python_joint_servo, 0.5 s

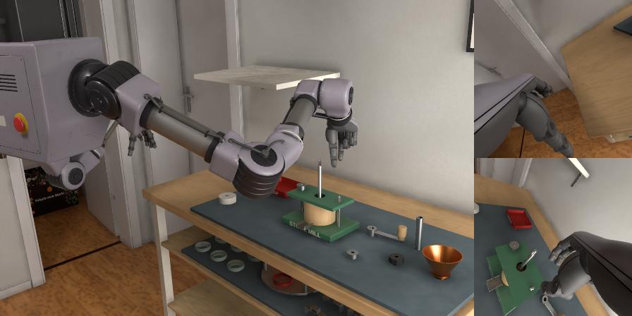R joints 18 59 100 66 -76 -7, 521 -514 234, 0 -1 -100, 96 29 0, 43, tips 15 18 124, 23 76 126, 5 76 125, -11 40 66, -27 37 59. L joints 21 2 108 2 -92 1, 556 281 150, 0 0 -100, -100 0 0, 96, tips 15 12 123, 26 -105 124, 5 -106 125, -16 -106 122, -40 -102 103. Torso joints 524. Base. Camera -636 -1011 641, 77 55 -30, 57 -82 -5
right.servo_j([0.310, 1.027, 1.754, 1.154, -1.333, -0.118])
right.gripper.move(0.043)
right.move_thumb(0.015, 0.018, 0.124)
right.move_index(0.023, 0.076, 0.126)
right.move_middle(0.005, 0.076, 0.125)
right.move_ring(-0.011, 0.040, 0.066)
right.move_little(-0.027, 0.037, 0.059)
left.servo_j([0.363, 0.038, 1.883, 0.036, -1.600, 0.011])
left.gripper.move(0.096)
left.move_thumb(0.015, 0.012, 0.123)
left.move_index(0.026, -0.105, 0.124)
left.move_middle(0.005, -0.106, 0.125)
left.move_ring(-0.016, -0.106, 0.122)
left.move_little(-0.040, -0.102, 0.103)
torso.move(0.524)
base.move(0.000, 0.000, 0.000)

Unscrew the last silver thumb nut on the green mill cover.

right.servo_j([0.437, 0.674, 1.904, 0.613, -1.636, 0.258])
right.move_index(0.023, 0.077, 0.125)
right.move_ring(-0.012, 0.040, 0.065)
right.move_little(-0.027, 0.038, 0.059)
left.servo_j([0.364, 0.039, 1.883, 0.038, -1.600, 0.012])
